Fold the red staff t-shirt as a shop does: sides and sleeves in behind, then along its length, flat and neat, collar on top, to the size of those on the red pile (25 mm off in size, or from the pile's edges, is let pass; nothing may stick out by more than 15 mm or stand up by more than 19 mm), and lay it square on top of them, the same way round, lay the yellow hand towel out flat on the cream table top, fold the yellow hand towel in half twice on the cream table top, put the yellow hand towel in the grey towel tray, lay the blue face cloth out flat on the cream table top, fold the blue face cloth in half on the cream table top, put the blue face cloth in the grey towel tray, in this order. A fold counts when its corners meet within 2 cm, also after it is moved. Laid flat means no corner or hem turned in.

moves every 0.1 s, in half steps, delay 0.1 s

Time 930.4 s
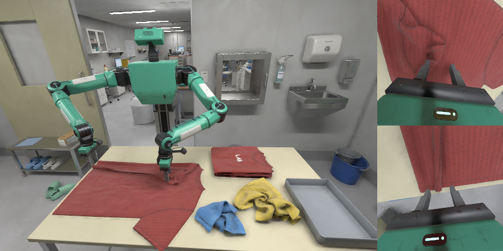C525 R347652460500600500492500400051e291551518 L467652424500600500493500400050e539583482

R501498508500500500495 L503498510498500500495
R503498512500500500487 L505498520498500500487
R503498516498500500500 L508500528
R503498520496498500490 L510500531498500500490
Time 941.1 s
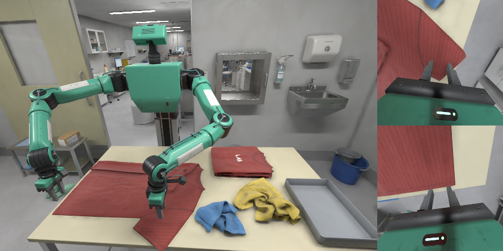C525 R342649392499600500493500400035e306552467 L468645365500600499492499400035e534581431

hold
hold
L502496504
hold
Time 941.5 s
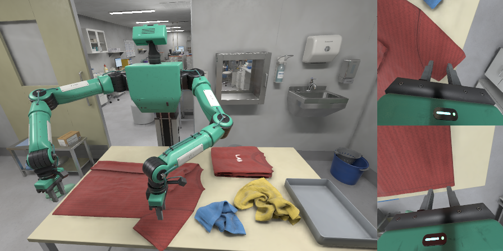C525 R342649392499600500493500400035e307552467 L468646365500600499492499400035e534581431

hold
R500502498 L502504494
R498506494 L499508484
R497510492 L496512478
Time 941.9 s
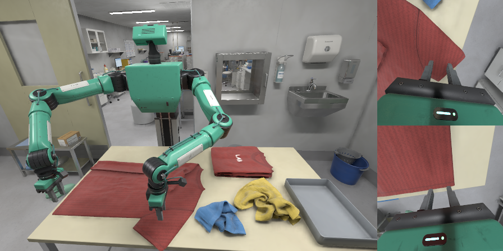C525 R342650391499600500493500400035e307553467 L468646364500600500492500400035e534581430

R495512492 L496516474
R495516492 L498522476
R497518492 L499524480
R500520494500500498500 L501528484
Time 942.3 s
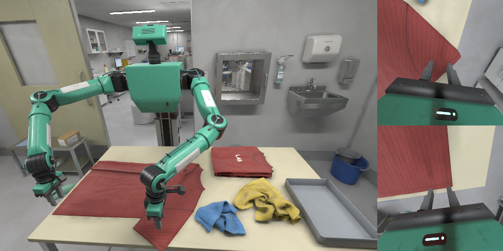C525 R341654389499600500493500400035e308555465 L467651358500600500492500400035e527581429

R500524496 L501532490500500500500
R498526496 L502534494
R500524498 L500532496
R502520502 L502528498
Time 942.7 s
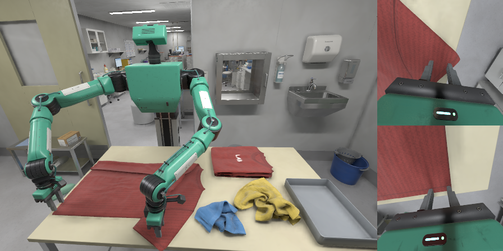C525 R340660388500600500493500400035e311559463 L467659355500600500492500400035e520584429

R502514502 L502520500
R502508502 L502510504
hold
hold
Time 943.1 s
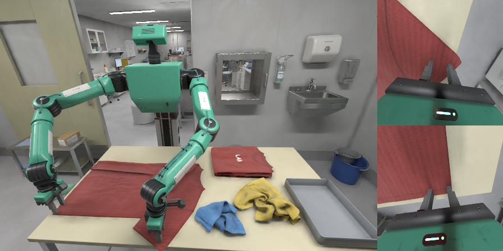C525 R340663388500600500492500400035e311560463 L467662355500600500492500400035e519585430

hold
L502498502
hold
R502496502
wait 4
R502500502 L502502502
R502504502 L502504502
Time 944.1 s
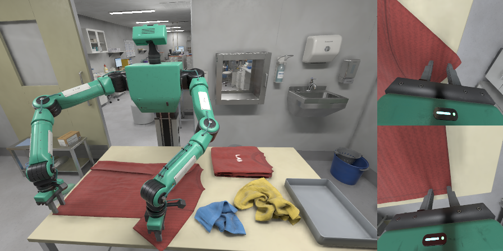C525 R340663388500600500492500400035e312560463 L467663355500600500492500400035e519586430

R502504502 L502504504
R502504502 L502504504
L502506502
L500506502
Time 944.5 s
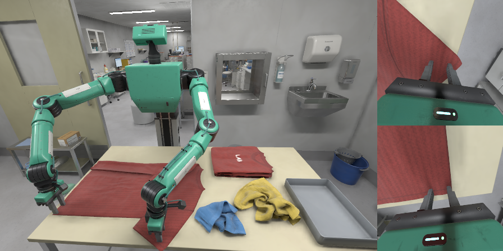C525 R340663388500600500492500400035e312561462 L467664355500600500492500400035e518586430

R502504502 L500504502
L502506502
hold
hold
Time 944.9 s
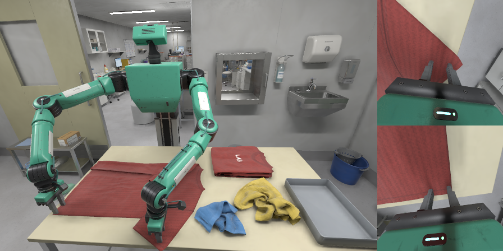C525 R340663388500600500492500400035e312561462 L467664355500600500492500400035e517586430

L502504502
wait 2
R502504504500500500494 L502504504500500500493
R502504506 L502504506
R503504508500500500495 L503504508500500500496
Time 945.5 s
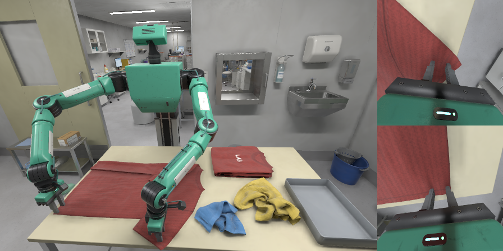C525 R340663388500600500492500400029e312561462 L467664355500600500492500400028e518586430

R503504510 L503504510
R501504510500500500495 L503504510500500500494
R501504510 L503504510
R501504510500500500495 L503504510500500500496
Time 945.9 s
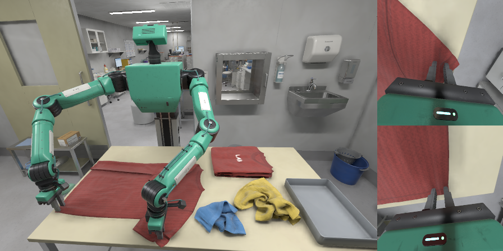C525 R341663389500600500493500400019e311561463 L467664356500600500492500400018e519587430

R501504510 L503504510
R501504510500500500493 L503506510500500500493
R503504512500500500493 L503504512500500500493
R503504510 L503504510500500500495
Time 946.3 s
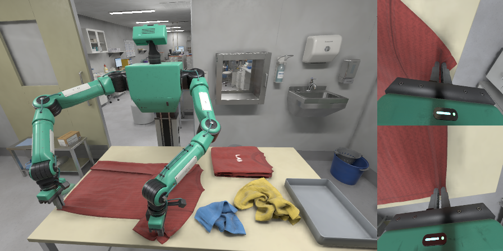C525 R341663390500600499492499400006e310560464 L467664357500600499492499400006e521587431

R503504508 L503504510
R501504508
L502506506
hold
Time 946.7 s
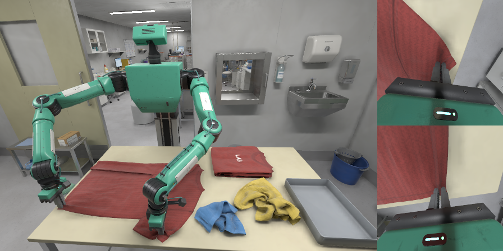C525 R341663391500600499493499400006e310560465 L467664358500600499492499400003e522588431

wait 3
R500502504 L502502506
R500500506 L503498510
R501498508 L505490514
R501494510 L505482520
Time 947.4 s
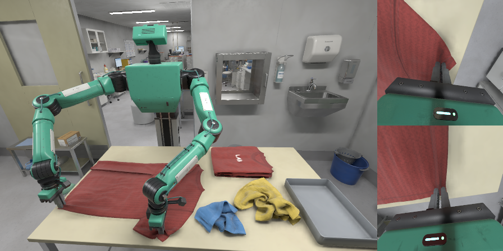C525 R341663392500600500493500400006e309560465 L467664359500600499492499400003e524588432

R503488512 L504472526502498500500
R503484514502500502500 L504466530
R501482516 L502462532
R501482516 L504462534
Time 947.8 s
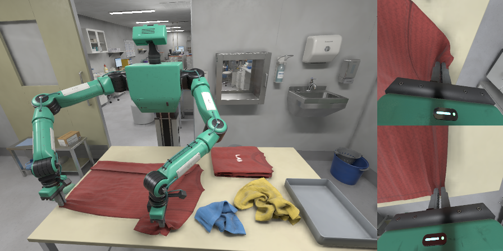C525 R341661394500600501493501400006e307558467 L468658365500600500493500400003e531587433

R501480518 L505462536
R503480518 L505462538
R503482518 L505462538
R503482518 L505464536
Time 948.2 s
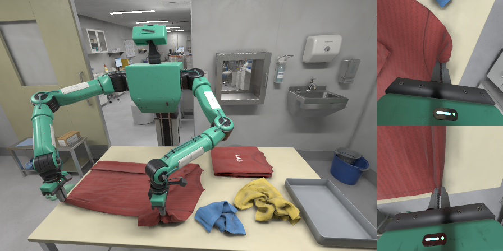C525 R341657398500600501493501400006e305556470 L468650372500600500493500400003e539585434

R501482518 L505464536
R501480518 L505464538
R503480520 L503464540
R503482520 L505464540e518486501
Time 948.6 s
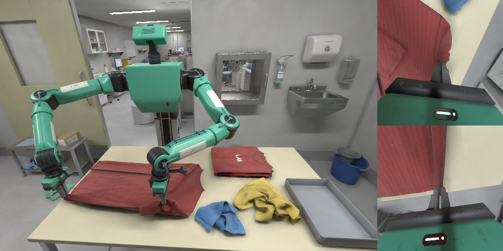C525 R341654401500600501493501400006e303554472 L469643379500600500493500400003e543584435

R503484520 L505466540
R502484522 L505468540
R502484522 L503468542
R504484522 L503468542
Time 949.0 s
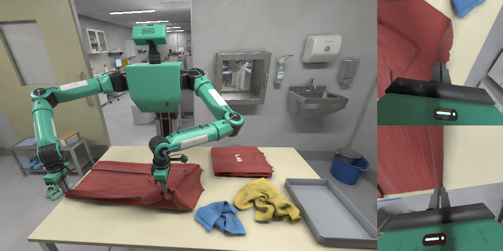C525 R341651405500600501492501400006e300552476 L470636388500600500493500400003e549582437

R504486522 L505470542
R504488522 L505472544
R504490524 L505480548
R502494526 L505492550
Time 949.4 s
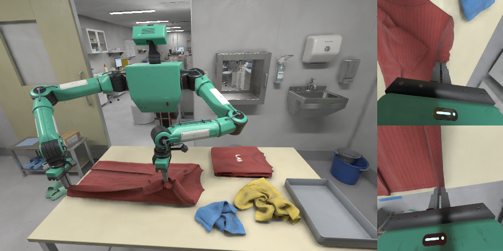C525 R342648409500600501493501400006e298551479 L470629397500600500493500400003e553581438

R502502526 L505508548
R504508522 L505522544
R503510520 L503532542
R501512518 L505534538
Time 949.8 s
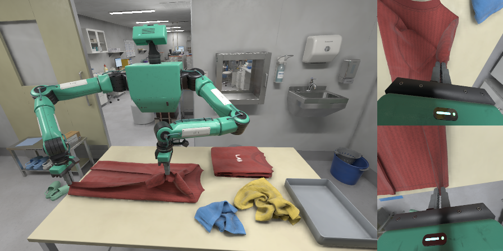C525 R342649415500600501493501400006e296551483 L471632408500600500493500400003e557584442

R501512518 L504536536
R503512518 L504536536
R503512518 L504538536
R503512518 L503536536
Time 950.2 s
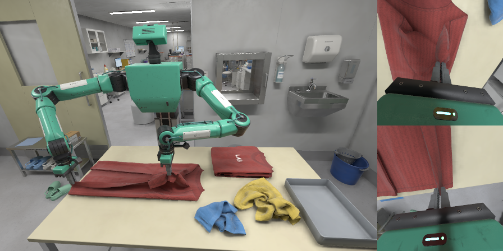C525 R342652418499600501493501400006e296552484 L472639415500600500493500400003e559587445

R503514518e500502500 L505534538
R503512518e500502500 L505534538
R503512518e500502500 L505534538
R501514520 L505534538
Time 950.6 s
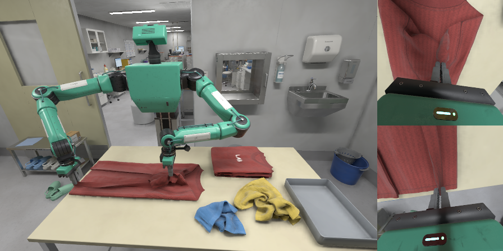C525 R343655421499600501493501400006e295553485 L472647423500600500493500400003e561591449

R501512520 L505534538
R501512520 L503532538e503512512
R503510518 L503528538
R503510518 L504524536
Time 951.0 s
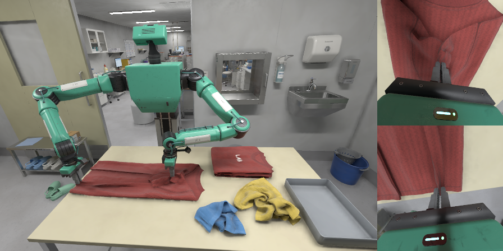C525 R343659426499600501492501400006e295554487 L473655432500600500493500400003e563595454

R503508516 L504520532
R503506514 L504514526
R503502510 L503508518
R500500506 L503504512
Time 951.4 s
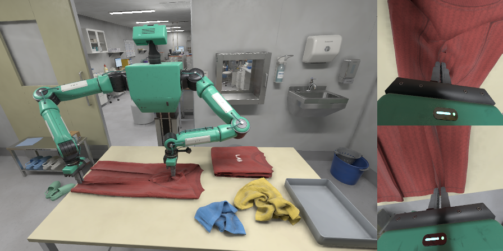C525 R343661429499600501493501400006e294554487 L473659437500600500493500400003e564597456

L502502506
hold
R502498502
hold
R502498504500500500503 L500498502500500498510
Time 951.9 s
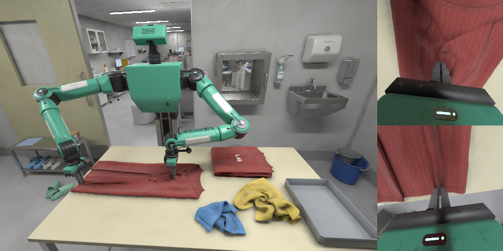C525 R343661429499600501492501400006e294555488 L473660439500600500493500400003e564598457

R503498508 L501498508500500498506
R501498512500500498519 L501496512500500500512
R501492512498500498500 L501492512
R503486510 L501486510
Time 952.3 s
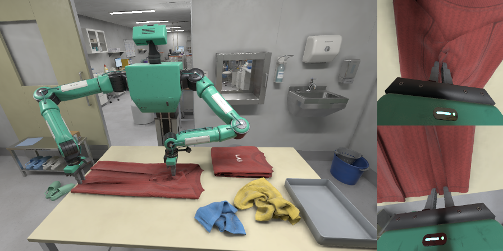C525 R343661430500600501492501400025e294555489 L473660440501600500493500400008e564598457

R502482504 L500480504
R502478498 L502476496
R502476496 L501476492
R502478496 L501478492
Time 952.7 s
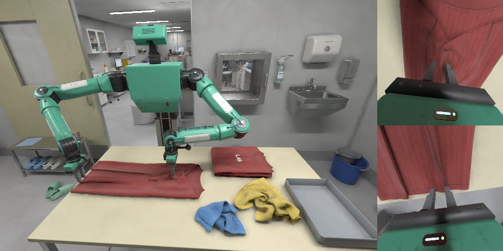C525 R343658431500600500492500400025e293553491 L473656440501600500493500400025e564597456

R500480494 L499482490500500500497
R499484490500500500493 L499488484500500500493
R501492488502500500500 L501492480502500500500
R501496486504500500496 L501496480502500500495
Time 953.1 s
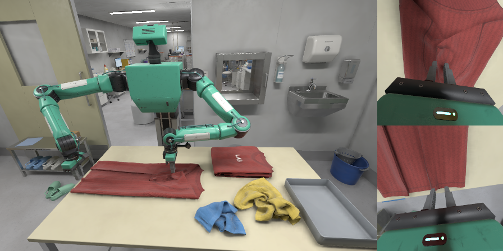C525 R343654429500600500493500400018e292552491 L473652437501600500493500400018e564595454

R501498486 L499500480502500500500
R501498488502500500496 L499500480502500500497
R501498490 L501498480502502500500
R501498490 L501498480
